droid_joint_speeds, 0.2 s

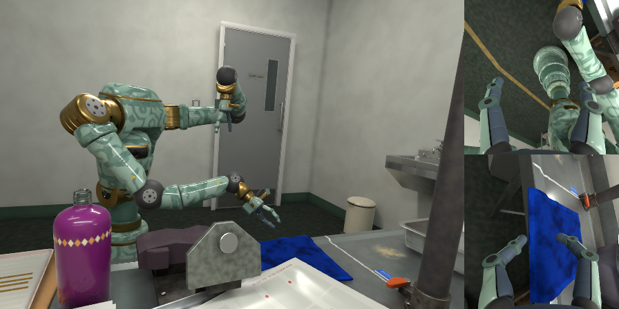R joints 37 -13 -43 71 -30 -65 85, 524 79 42, 83 -4 -56, 44 -55 71, 33, tips 0 -22 96, 0 22 96. L joints 101 49 -61 123 -67 115 -10, 305 143 294, 0 0 -100, 0 -100 0, 83, tips 0 50 96, 0 -49 97. Torso joints 335. Camera 718 -652 357, -42 89 -16, 90 44 6

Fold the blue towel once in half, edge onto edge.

[0.00, -0.02, -0.49, -0.77, -1.12, 0.34, 0.69, 0.59, 0.000, 0.000, 0.000, 0.000, 0.000, 0.000, 0.00, 0.00, 0.00, 0.00, 0.00, 0.00, 0.00, 0.00, 0.000, 0.000, 0.000, 0.000, 0.000, 0.000, 0.000]
